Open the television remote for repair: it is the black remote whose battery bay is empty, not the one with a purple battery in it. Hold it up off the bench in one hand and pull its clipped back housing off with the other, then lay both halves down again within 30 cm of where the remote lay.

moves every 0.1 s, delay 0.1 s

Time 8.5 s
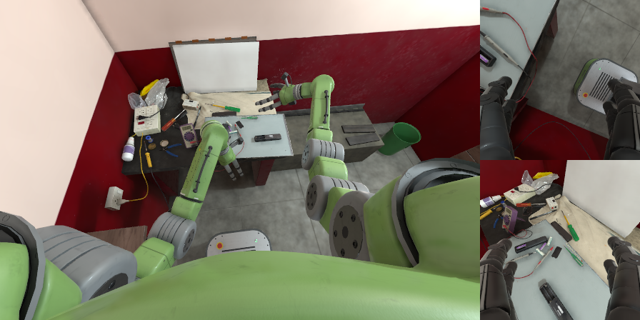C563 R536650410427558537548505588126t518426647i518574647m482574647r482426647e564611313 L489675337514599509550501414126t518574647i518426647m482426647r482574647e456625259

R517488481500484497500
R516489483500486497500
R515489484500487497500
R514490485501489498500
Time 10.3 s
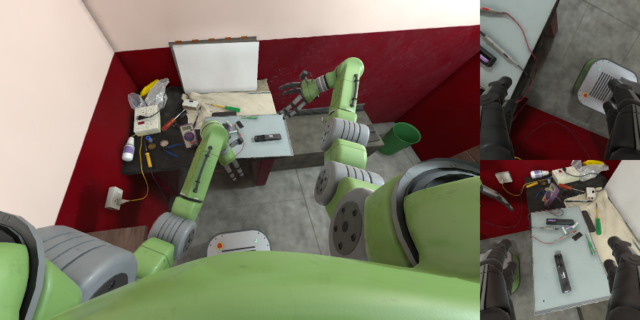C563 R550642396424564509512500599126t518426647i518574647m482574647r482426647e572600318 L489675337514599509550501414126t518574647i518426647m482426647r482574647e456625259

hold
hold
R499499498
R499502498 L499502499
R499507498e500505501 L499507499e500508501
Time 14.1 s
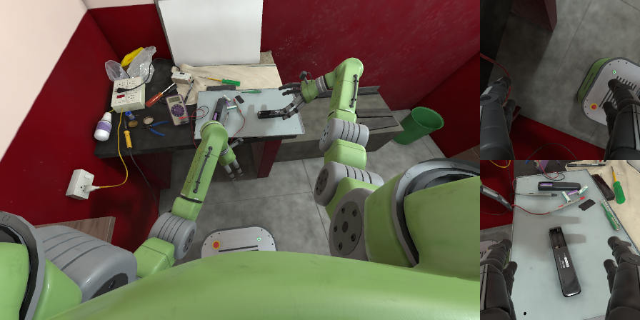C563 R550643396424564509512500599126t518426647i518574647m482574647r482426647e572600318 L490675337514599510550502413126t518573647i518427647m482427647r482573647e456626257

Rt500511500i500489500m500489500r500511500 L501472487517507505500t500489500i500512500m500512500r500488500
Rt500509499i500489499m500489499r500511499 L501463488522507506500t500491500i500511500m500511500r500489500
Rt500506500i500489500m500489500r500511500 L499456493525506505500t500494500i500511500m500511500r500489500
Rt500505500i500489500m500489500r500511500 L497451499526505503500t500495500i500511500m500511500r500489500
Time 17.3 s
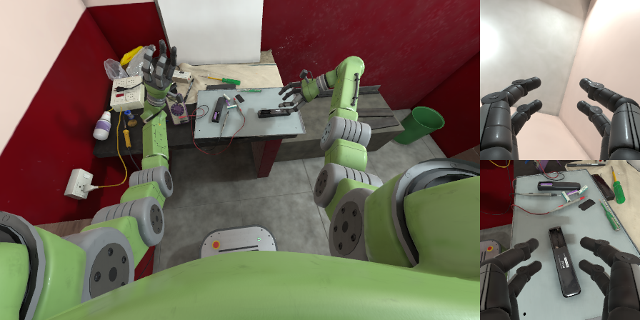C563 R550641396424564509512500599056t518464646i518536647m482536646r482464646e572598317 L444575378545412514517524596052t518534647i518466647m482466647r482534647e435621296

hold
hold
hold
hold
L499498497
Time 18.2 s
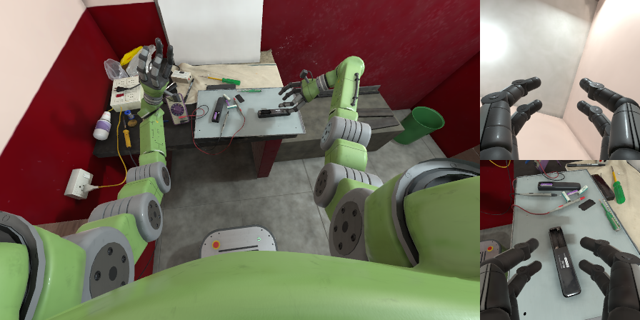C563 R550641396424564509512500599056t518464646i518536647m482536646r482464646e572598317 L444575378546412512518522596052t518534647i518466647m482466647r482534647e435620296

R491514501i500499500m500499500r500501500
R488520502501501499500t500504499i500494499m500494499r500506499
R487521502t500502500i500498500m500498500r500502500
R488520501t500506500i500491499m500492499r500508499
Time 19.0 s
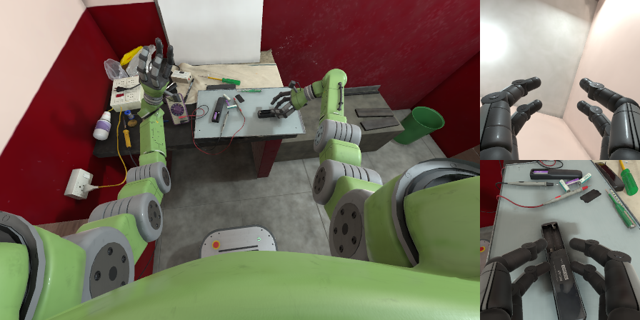C563 R543655398424565510512500599038t518472646i518526645m482526645r482474645e569602319 L444575378546412512518522596052t518534647i518466647m482466647r482534647e435621296

Rm500505501
Rr500498500
Rt500503500i500497500m500497500r500503500
Rt500505499i500493499m500493499r500507499
Rt500516496i500478494m500478494r500522494
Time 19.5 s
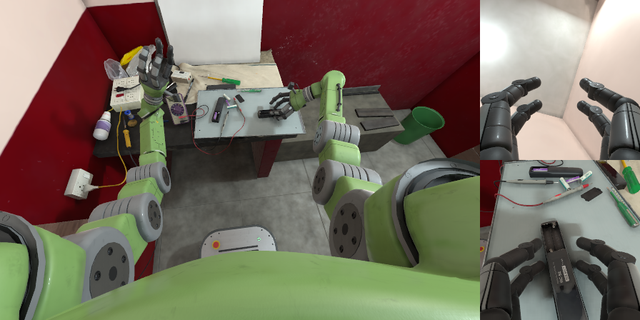C563 R543656398424565510513499599042t518471647i518529647m482530646r482470646e568603318 L444575378546412512518522596052t518534647i518466647m482466647r482534647e435621296

R499499499t500502500i500497500m500497500r500503500
Rt500499501i500502501m500503501r500497501
Rt500495502m500502501r500499501
Rt500501501i500501501m500502501r500499501
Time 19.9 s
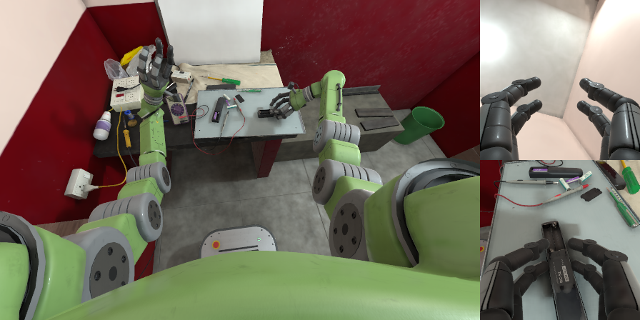C563 R543656398424565510513499599031t518476646i518522646m482525646r482474646e568602319 L444575378546412512518522596052t518534647i518466647m482466647r482534647e435621296

Rt500504499i500493499m500494499r500506499
Rt500516494i500476491m500477492r500523492
Rt500526487i500462479m500460480r500539480
Rt500526487i500464478m500458477r500542477
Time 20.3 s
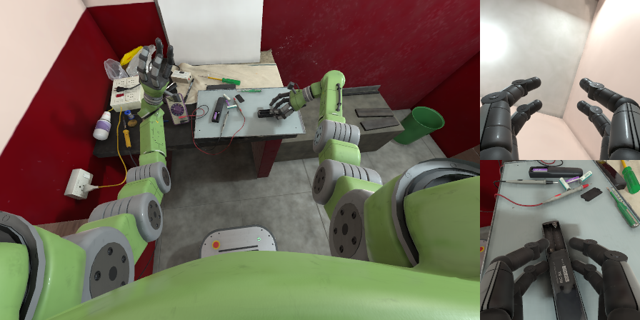C563 R543656398424565510513499599008t518485643i518510642m482522646r482477646e568602319 L444575378546412512518522596052t518534647i518466647m482466647r482534647e435621296

Rt500488505i500518507m500499501r500501501
Rt500487506i500521509r500501502
Rm500500502r500501502
Rt500494502
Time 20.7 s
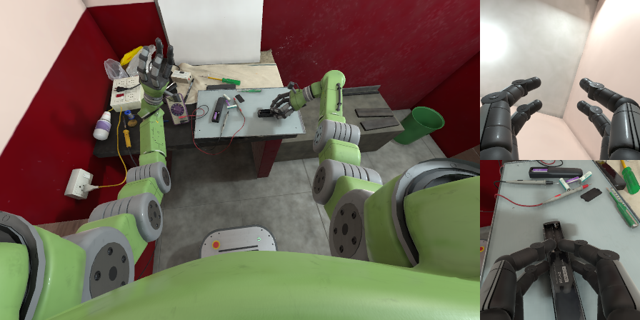C563 R543656398424565510513499599018t518481645i518516645m482523647r482476647e568602319 L444575378546412512518522596052t518534647i518466647m482466647r482534647e435620296

Rm500497500r500503500
Rt500500501i500501500r500504499
R499499498m500496499 L500500499
R498492498t500501500r500505499 L500502500
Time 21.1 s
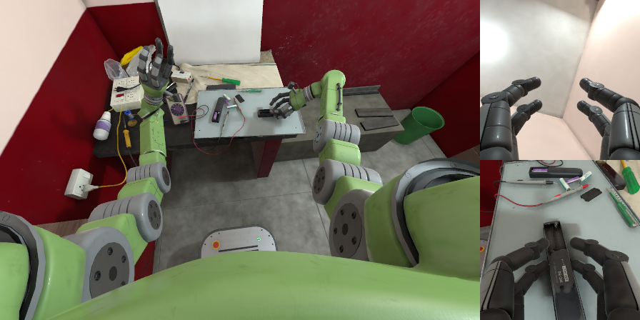C563 R543656398424565510513499599027t518478647i518522646m482524648r482477647e568602319 L444575378546412512518522596052t518534647i518466647m482466647r482534647e435620296

R496482498 L500504500
R492471497500501501500m500495498r500505499
R487464495499501502500 L500500497
R482460494499502504500r500506499e493500494
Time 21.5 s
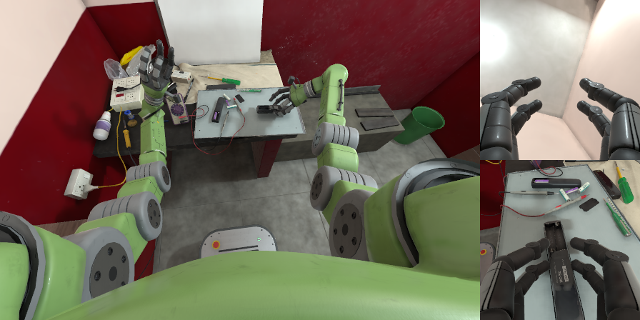C563 R540645397424564511514500599027t518479647i518522646m482523647r482477647e566602316 L444576378546412512518522596052t518534647i518466647m482466647r482534647e435620296

R478457493499502505500m500494499e491501494
R475457493498502505500r500506498
R473458493498502505500r500507498
R472460492498502505500m500493498
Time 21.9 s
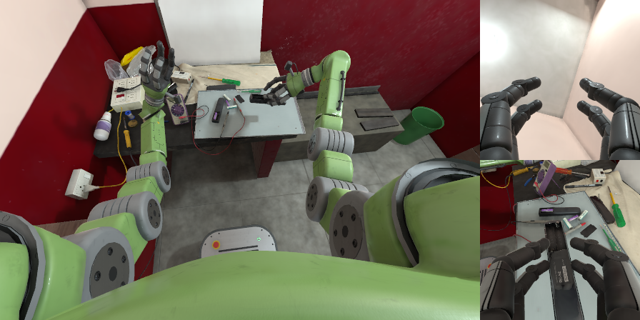C563 R529628395420559513518503598027t518479647i518522646m482523647r482477647e562603313 L444577378546412512518522596052t518534647i518466647m482466647r482534647e435620296

R472459492498502505500r500507498
R472459491497503505500
R471461491497503506500m500492498 L500499499
R470462491498502506500r500508497
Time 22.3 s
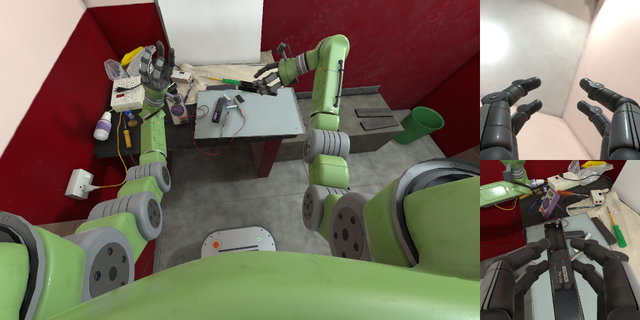C563 R517611392417554514522508597027t518479647i518522646m482523647r482477647e558601310 L444577378546412512518522596052t518534647i518466647m482466647r482534647e435620297

R470462491498502506500m500492497
R469462491498503506500
R469463491498503505500m500491497e488496499
R468464491498503505500e488496500
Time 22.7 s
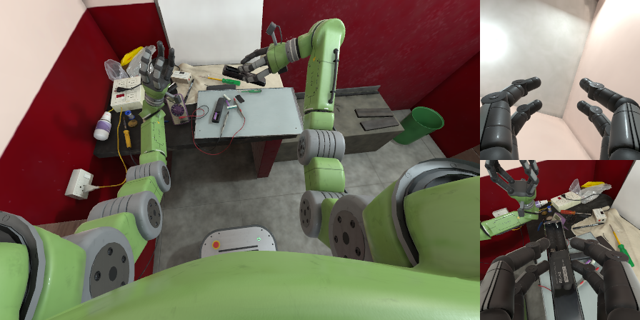C563 R503594389414548517526513596027t518479647i518522646m482523647r482477647e553598309 L444577378546412512518522596052t518534647i518466647m482466647r482534647e435620297

R468464491498503506500r500509497e487494500
R468464490498503506500e487493500
R467465490498503506500e486494500
R466466490498503506500m500490497r500509497e485494500
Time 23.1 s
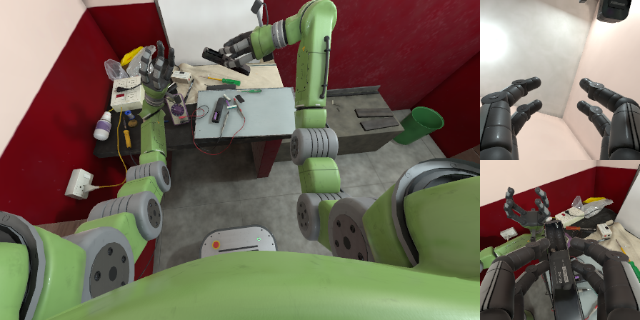C563 R489579386411541519529518594027t518479647i518522646m482523647r482477647e547595309 L444577378546412512518522596052t518534647i518466647m482466647r482534647e435620297

R465467490498504506500r500510497e484493500
R464469489498504506500e483494499
R464471489498503506500e482495499
R464475489498503506500e482496498
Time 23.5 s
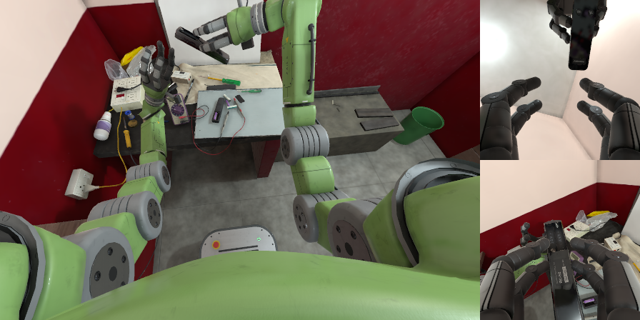C563 R473565382409534523532524592027t518479647i518522646m482523647r482477647e540593308 L444577378546412512518522596052t518534647i518466647m482466647r482534647e435620297

R465482489498503505500m500489497e482499497
R472493491499503504500r500511497e486504495
R480502493499502503500e490507495
R490504496e495506498 Le500499502
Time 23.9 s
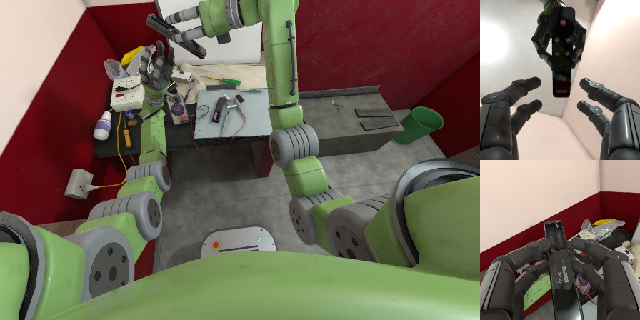C563 R460561379408530525534528590027t518479647i518522646m482523647r482477647e534593306 L444576378545412512518522596052t518534647i518466647m482466647r482534647e435620297

hold
Rm500488497r500512497
hold
hold
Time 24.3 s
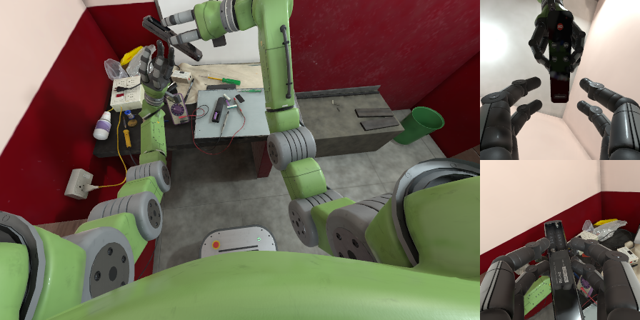C563 R460562379408529525534528590027t518479647i518522646m482522647r482478647e533594306 L444576378546412512518522596052t518534647i518466647m482466647r482534647e435620297

hold
R502499499
Rm500487497
R502500499r500513496
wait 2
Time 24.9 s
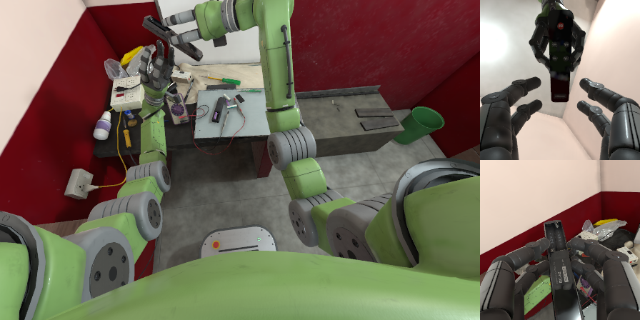C563 R460562379408529525534528590027t518479647i518522646m482522647r482477647e533594306 L444576378546412512518522596052t518534647i518466647m482466647r482534647e435620297

hold
Rm500487496 L502491500500501501500
Rr500514496 L505482502501502502500t500499500i500501500m500501500r500499500
L508477503501502502500t500495499i500507499m500507499r500493499
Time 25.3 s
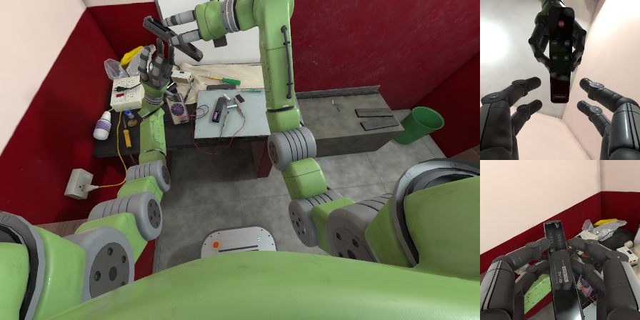C563 R460562379408529525534528590027t518479647i518522646m482522647r482477647e533594306 L445573379547412510519522596052t518534647i518466647m482466647r482534647e435619298

L509477503500501502500t500497500i500502500m500502500r500498500
Rm500486495 L509481501t500493499i500509499m500509499r500491499
L507487500t500500501i500499500m500499500r500501500
Rr500515495 L504493499t500501500i500499500m500499500r500501500
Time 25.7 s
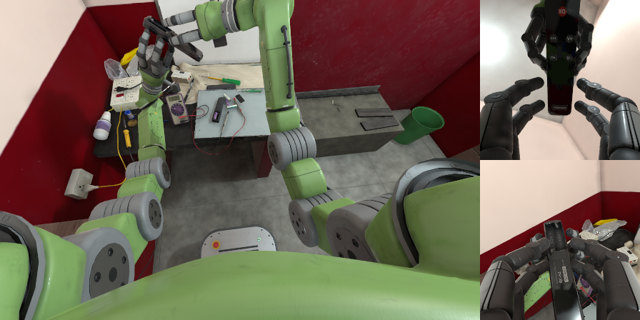C563 R460562379408529525534528590027t518479647i518522646m482522647r482477647e533594306 L448565380549413510520522596040t518528646i518472646m482472646r482528646e436618298

hold
hold
Lt500497500i500502500m500502500r500498500
Rm500486495 Lt500491500i500508500m500508500r500492500
Rr500516495 Lt500497500i500502500m500502500r500498500
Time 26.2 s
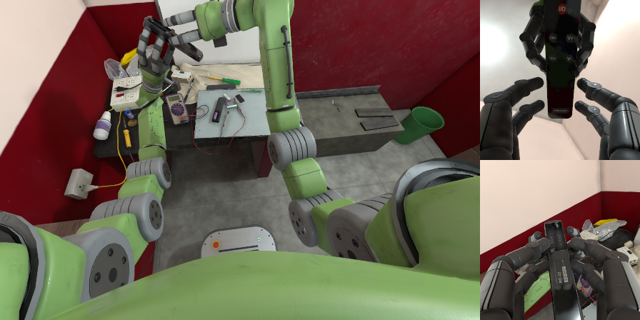C563 R460562379408529525534528590027t518479647i518522646m482522647r482477647e533594306 L448565380548413510520522596040t518528647i518472646m482472646r482528646e436618298

Lt500490497i500515496m500515496r500485496
Lt500478491i500532487m500532487r500468487
Lt500466483i500546473m500546473r500453473
Rr500516494 Lt500465482i500547471m500547471r500452471
Li500546472m500546472
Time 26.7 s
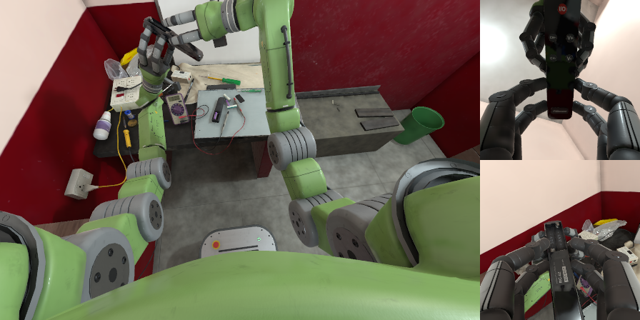C563 R460562379408529525534528590027t518479647i518522646m482522647r482478647e533594306 L448565380548413510520522596030t518523645i518477645m482477645r482523645e436618298

Rr500517494 Lr500454472
hold
hold
Rm500485494
L501499498
Rr500517494
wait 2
Rt500494500i500506500m500491496r500511495
R500499499500500499500t500489500i500510500m500497497r500505496
R500499498500499498500m500499497r500503496
R500499498500499498500m500500498r500502497
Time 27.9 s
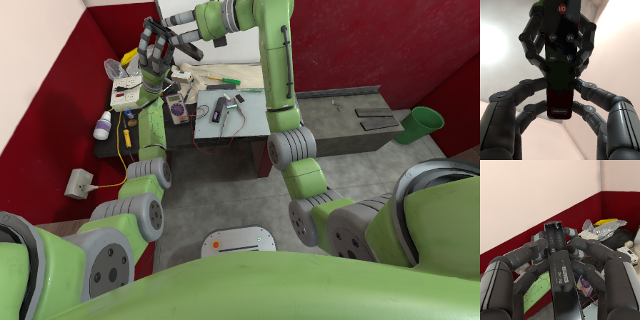C563 R460562379408530525534528590040t518472647i518528646m482523645r482477645e533593307 L448565380548413510520522596030t518523645i518477645m482477645r482523645e436618298

R500498499500498497500i500503500m500501499r500500498
R500498500499497494500m500502500r500498500
R499498500498496491500m500503501r500497501 L500499498500499499500
R498498500498495488500m500506502r500496502 L501499498
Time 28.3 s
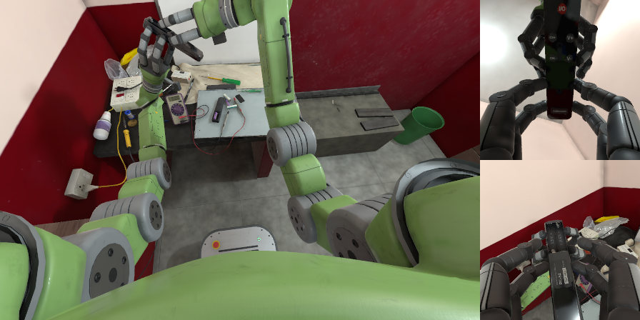C563 R459562379409537521532527591048t518468647i518532646m482525644r482476644e532588309 L448565380548413510520522596030t518523645i518477645m482477645r482523645e436618298

R497498500498494486500m500506502r500494502
R496497500497493485500r500494502
R496497499497493485500m500503501r500495501
R496498499497493484500
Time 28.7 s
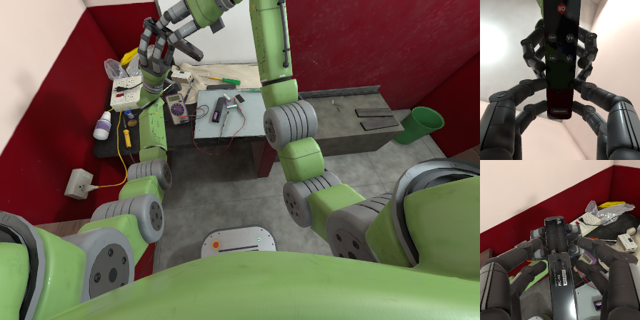C563 R458562379417555511528525593048t518468647i518532646m482531646r482470646e528573315 L448565380547413511519522596030t518523645i518477645m482477645r482523645e437618298

R496498500497493484500m500501500 L500499498
R496498500498493484500 L500499498501499500500
R497498499498494485500
R497498498498494485500
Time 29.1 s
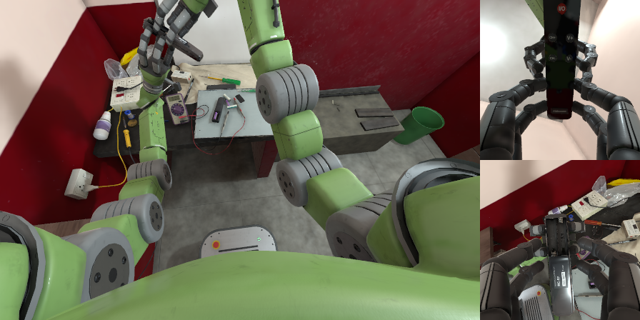C563 R456562379432573499524523594048t518468647i518532646m482532647r482468646e522555318 L448565380547413510518521596030t518523645i518477645m482477645r482523645e437618298

R497498499498494486500e484466509 Le500497502
R497499499498494487500t500502500i500498500m500498500r500502500
R498499499499495489500t500507499i500491499m500491499r500509499
R499499498499496491500t500502500i500498500m500498500r500502500
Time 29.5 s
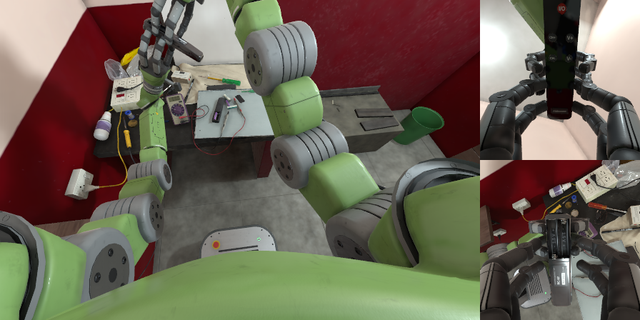C563 R455563379449585490519523596046t518469647i518531646m482531647r482469646e516540321 L448565379547412510518521596030t518523645i518477645m482477645r482523645e437619297

R500499498500498495500t500508498i500489498m500489498r500511498
Rt500498501i500503501m500503501r500497501
Ri500503501
Rt500500501i500500501m500499501r500500501
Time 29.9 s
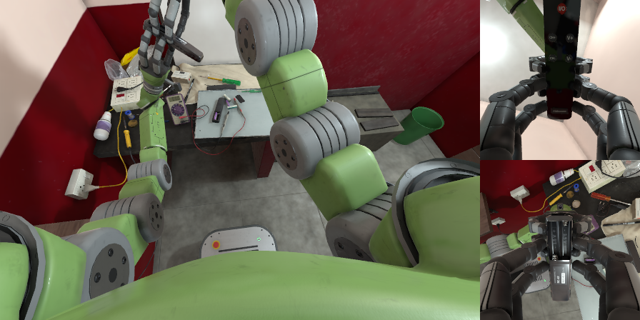C563 R454563379455588488518522596036t518474646i518526646m482526646r482474646e514537321 L448565380547413510518521596030t518523645i518477645m482477645r482523645e437619298

R502499498t500508500i500491500m500494500r500508500
Rt500506500i500495500m500495500r500505500
Rt500511497i500486496m500485496r500515496
Rt500522490i500469485m500468485r500531485
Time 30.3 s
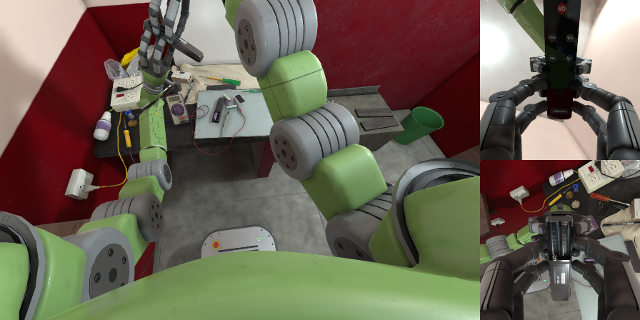C563 R454563379454588488518522596029t518477647i518523647m482523647r482477647e514537321 L448565380547413510518521596030t518523645i518477645m482477645r482523645e437619298

Rt500534481i500454471m500454471r500546471
Rt500535480i500452469m500453469r500548469
Rr500547470
hold
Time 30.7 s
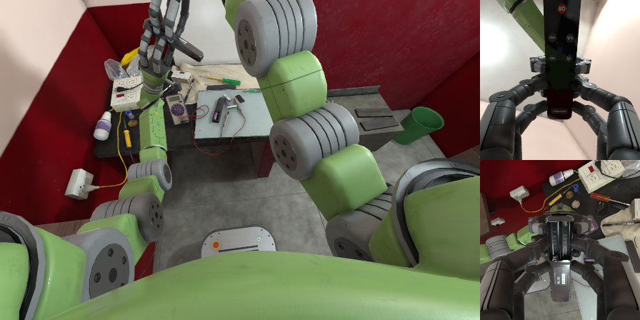C563 R454563379454588488518522596025t518480645i518521645m482521646r482479645e514537321 L448565380547413511518521596030t518523645i518477645m482477645r482523645e437619298

Ri500453470
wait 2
R502498498
R502497499
R503495499e500500503
R504495499 L501500498500500500500
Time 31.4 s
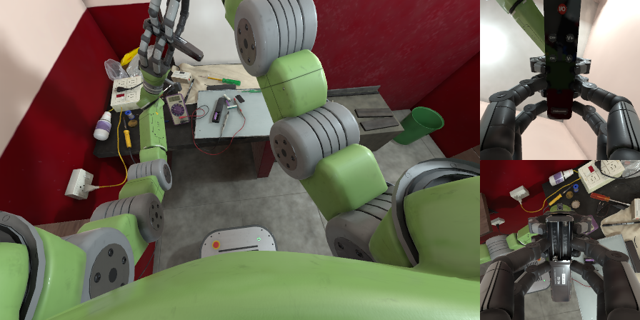C563 R454563379455588488518522596025t518480645i518521645m482521646r482479645e514536322 L448565380547413511518521596030t518523645i518477645m482477645r482523645e437618298

R504495499
R505494498
R505493498
R505492499
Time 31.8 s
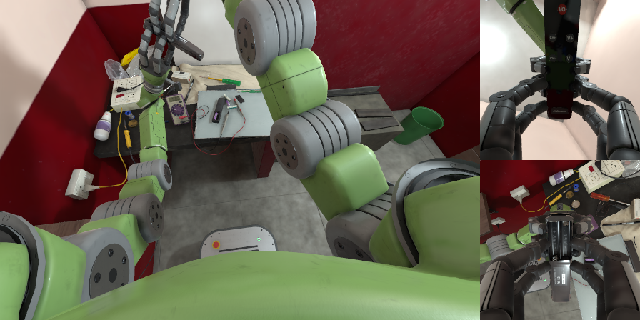C563 R455562379455588488518522596025t518480645i518521645m482521646r482479645e514536322 L449565380547413510518521596030t518523645i518477645m482477645r482523645e437619298

R505492499
R506491499
R506491500
R506490500
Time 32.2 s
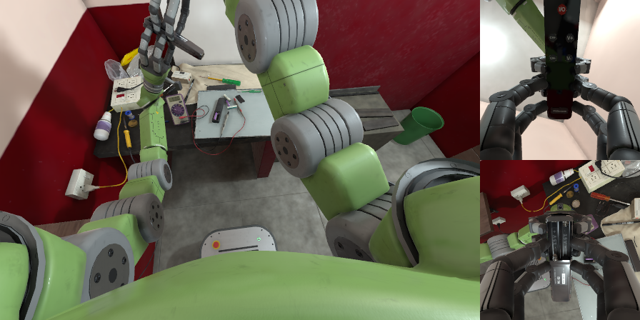C563 R455562379455588488517522596026t518480645i518521645m482521646r482479645e515535322 L449564380547412510518521596030t518523645i518477645m482477645r482523645e437618298

R506489500
R507488499
R507488499
R508488500
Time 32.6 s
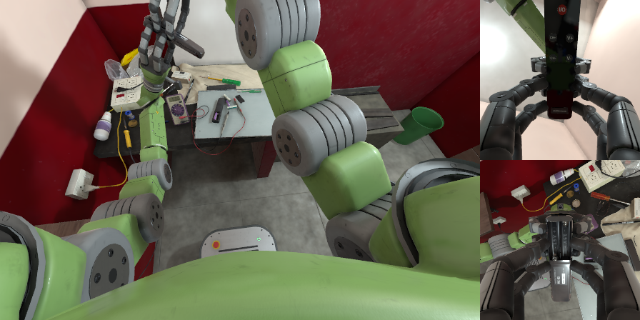C563 R456561379455589487517523596026t518480646i518521646m482521646r482479645e515534322 L449564380547412510518521596030t518523645i518477645m482477645r482523645e437618298

R508487500
R508486500
R507489499
R504497498
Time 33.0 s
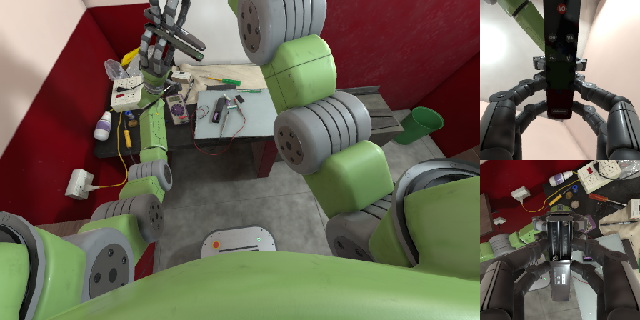C563 R457557380455588488518522596025t518480645i518521645m482521646r482479645e516531322 L448566380547412511518522596030t518523645i518477645m482477645r482523645e437619297

hold
L502498499
hold
hold
hold
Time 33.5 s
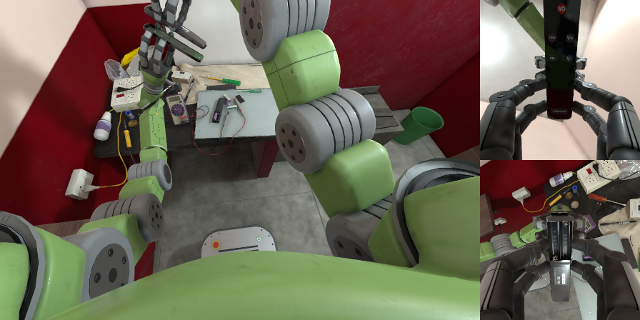C563 R458557380454588488518522596025t518480645i518521645m482521646r482479645e516530322 L448566380547413511518521596030t518523645i518477645m482477645r482523645e437619297

hold
R509502502t500533482i500454471r500545471
R518506507
R524510510t500532482i500455472m500454471r500545472
R528515512e512515510
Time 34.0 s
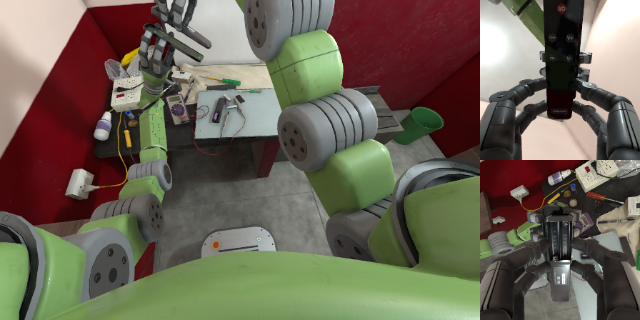C563 R463559384454588488518522596026t518480645i518521645m482521646r482479645e519531324 L448566380547413511518521596030t518523645i518477645m482477645r482523645e437619297

R532520512e515526511 Le500499502
R534526511e517530510 Le500497502
R534532509
R534537506
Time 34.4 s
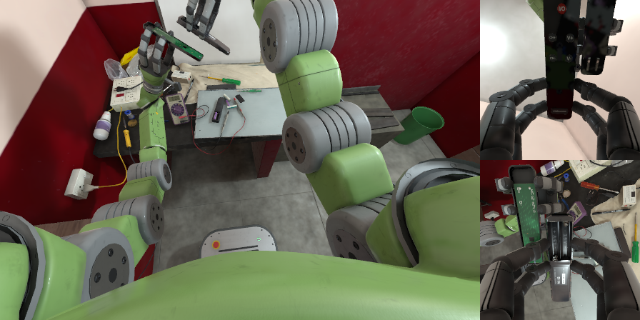C563 R477569389454588489518522596026t518480645i518521645m482521646r482479645e526543327 L448565379547413511518521596030t518523645i518477645m482477645r482523645e437618297

R533540504500499499500
R531541502501498498500
R529542500501498498500
R527543499501499497500
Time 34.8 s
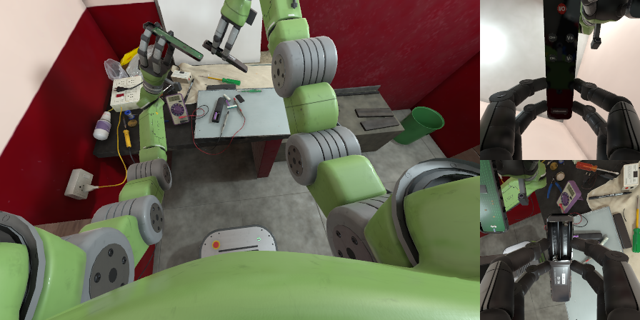C563 R490587391456589489516520597025t518480645i518521645m482521646r482479645e533558326 L448565379547413511518521596030t518523645i518477645m482477645r482523645e437618297

R526544498501498497500
R526544496501497497500
R526545495501497496500
R525544494502497495500e508527492
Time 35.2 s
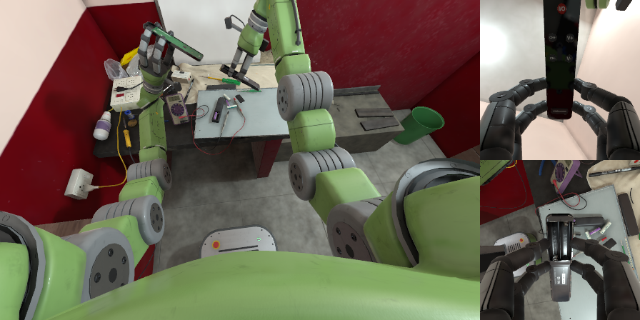C563 R501607390461591489514518597025t518480645i518521645m482521646r482479645e537573324 L448565380547413511518521596030t518523645i518477645m482477645r482523645e437618297

R524544493502496495500e507524489
R524543492502496494500e506524489
R525543492503495493500
R526543492504494492500
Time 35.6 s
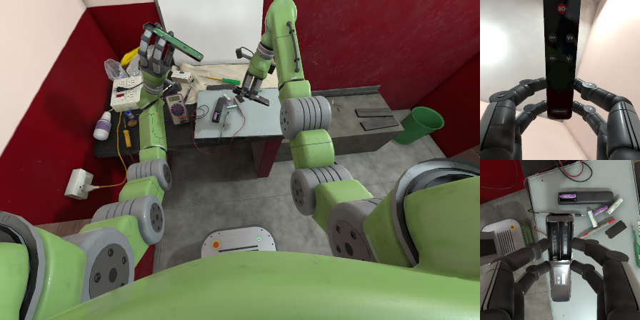C563 R512626388469595490509513599025t518480645i518521645m482521646r482479645e540584319 L448565380547413511518521596030t518523645i518477645m482477645r482523645e437618297

R526542491504494491500
R527540491504493489500
R526536491505492488500
R524531492505491489500
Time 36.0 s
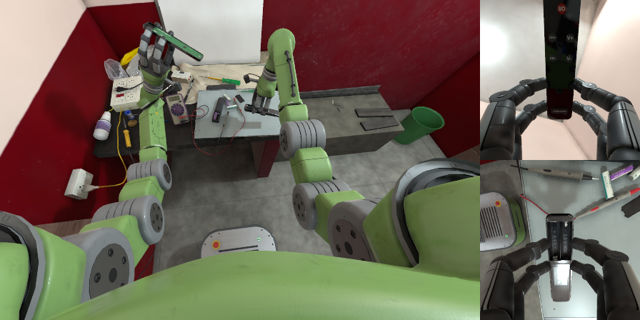C563 R524644384485599494500506600025t518480645i518521645m482521646r482479645e542599313 L448565380547413511518521596030t518523645i518477645m482477645r482523645e436618297

R520525495505492490500
R517521497504494491500
R512519497503495493500
R507518498502497495500
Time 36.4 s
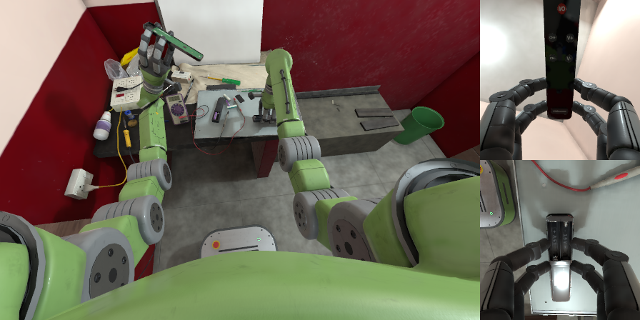C563 R532655383497600499490501600025t518480645i518521645m482521646r482479645e542608309 L448565380547413511518521596030t518523645i518477645m482477645r482523645e436618298

R503514499
R501510499501499499500
R501505499
R500503499t500525488i500463481m500463481r500536481
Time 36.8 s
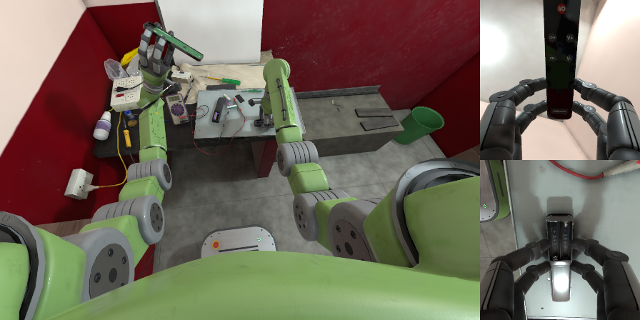C563 R533659383500600500488500599025t518480645i518521645m482521646r482479645e542611307 L448565380547413511518521596030t518523645i518477645m482477645r482523645e437618298

Rt500509497i500486496m500486496r500514496
R500500499t500499500i500500501m500500501r500500501
Rt500499500i500501500m500501500r500499500
Rt500499500i500501500m500501500r500499500
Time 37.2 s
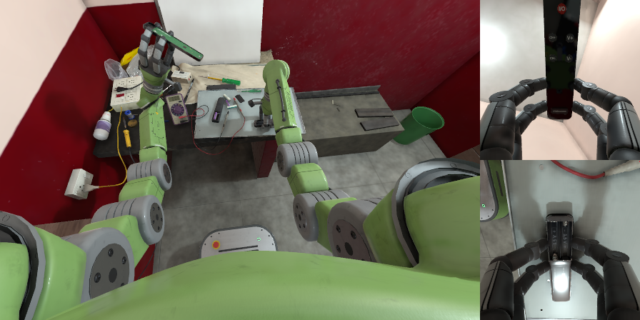C563 R533660383500600500488500599030t518477646i518524646m482523647r482477646e542611308 L448565380547413511518521596030t518523645i518477645m482477645r482523645e437618298

Rt500499499i500501499m500501499r500499499
Rt500495500i500505500m500506500r500495500
Rt500489500i500511500m500511500r500489500
Rt500491501i500510500
Ri500506500m500508500r500494501
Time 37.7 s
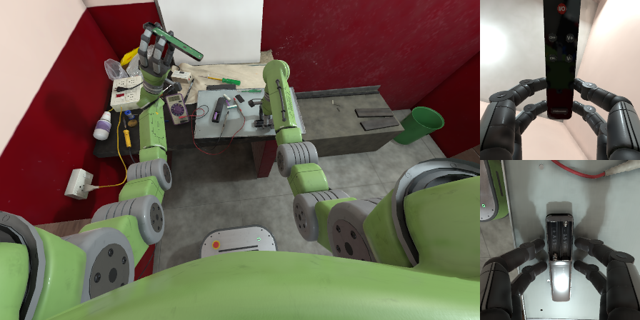C563 R533660383500600500488500599048t518468646i518532646m482531646r482469646e542611307 L448565380547413511518521596030t518523645i518477645m482477645r482523645e437618298

Rm500505500
hold
Rm500500501
Rm500498500
Rr500499500
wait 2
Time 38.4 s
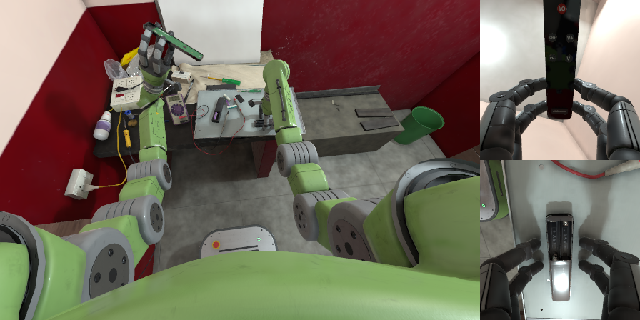C563 R533660383500600500488500599051t518467646i518534646m482534646r482467647e542611308 L448565380547413511518521596030t518523645i518477645m482477645r482523645e437618298

R501491499t500499500r500498500 L501499499500500499500
R501482499500500501500e501496504 L501499500500501498500e501498502
R501475500500501502500r500499500 L502499501500502497500
R500470500500502503500 L502499502500502496500
